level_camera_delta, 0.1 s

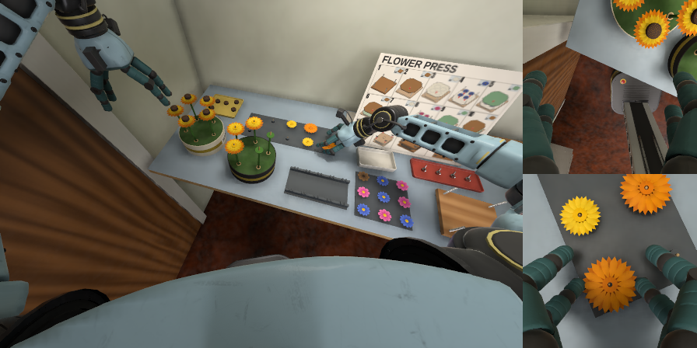R 256 519 448, -42 84 35, 63 0 77, 65, tips 19 -41 131, 19 41 131, -19 34 132, -19 -34 132. L -299 270 371, 0 100 0, 99 0 14, 112, tips 19 66 131, 19 -66 131, -19 -66 131, -19 66 131. Base. Camera 550, 0 86 51, 100 0 0

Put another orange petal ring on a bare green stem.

R496480499500501500501t500500500i500500500m500491499r500509499 L500500500
